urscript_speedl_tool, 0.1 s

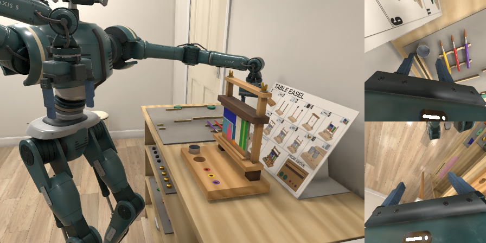R -274 217 701, 0 100 0, 49 0 87, 110. L 315 367 1215, 0 100 0, -93 0 37, 56. Base. Camera 483, 1 33 94, 100 -4 0

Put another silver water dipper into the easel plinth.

speedl(in_tool([0.000, 0.000, 0.000, 0.00, 0.00, 0.00]), a=5) # right
rq_move(0) # right
speedl(in_tool([-0.009, -0.012, 0.060, -0.01, -0.02, 0.32]), a=5) # left
rq_move(125) # left
set_base([0.000, 0.000, 0.00])
